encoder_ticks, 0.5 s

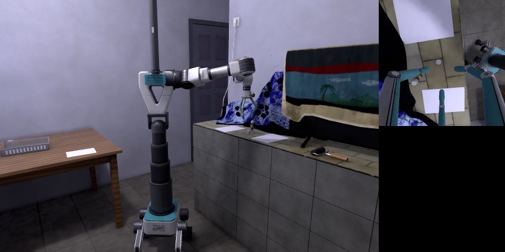R joints 58 114 -70 117 96 -76 -83, 272 -642 1038, -1 0 -100, 3 100 0, 76, tips 0 -43 200, 39 22 200, -39 22 200. Torso joints 450. Base. Camera -1641 -315 1403, 97 6 -22, 5 -100 -2
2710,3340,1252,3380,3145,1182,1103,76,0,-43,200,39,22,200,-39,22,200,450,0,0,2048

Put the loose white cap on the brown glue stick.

2690,3326,1196,3347,3124,1254,1083,48,0,-29,199,26,15,199,-26,15,199,450,0,0,2048
